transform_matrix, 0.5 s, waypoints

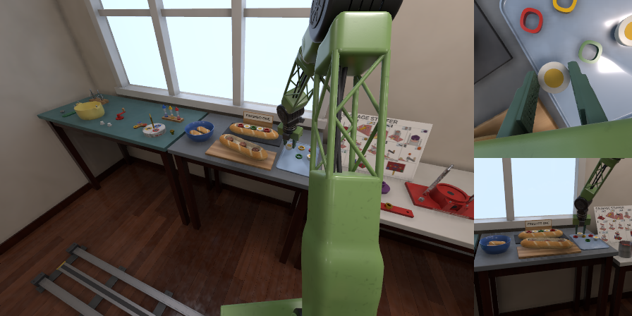R 819 -154 62, 25 -24 -94, -69 -73 0, 39. Base. Camera 26 188 620, 78 -6 -62, -7 -100 0
matrix: 0.683 -0.686 0.251 0.819 -0.644 -0.727 -0.237 -0.154 0.345 0.000 -0.939 0.062; gripper: 0.039
base: 0.000 0.000 0.000

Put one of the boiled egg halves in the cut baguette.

matrix: 0.683 -0.686 0.251 0.845 -0.644 -0.727 -0.237 -0.064 0.346 0.000 -0.938 0.107; gripper: 0.037
